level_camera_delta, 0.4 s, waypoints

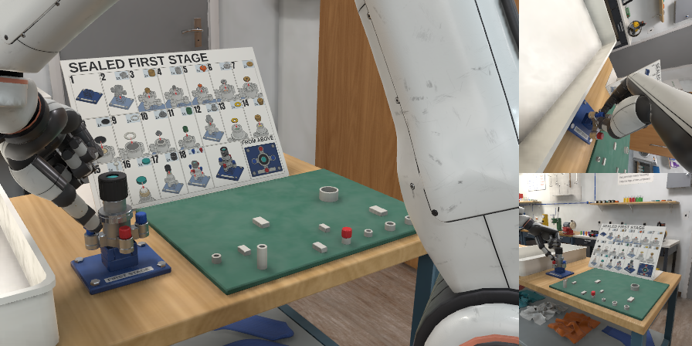R -240 311 726, 45 85 28, -51 -1 86, 0, tips 22 52 175, 23 82 176, 9 63 89, -14 60 80, -31 59 72. Base. Camera 406, 0 32 95, 100 0 0

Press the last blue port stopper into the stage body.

R500504500t501512496i502488496m500499501r500500500l501500501 B500500500
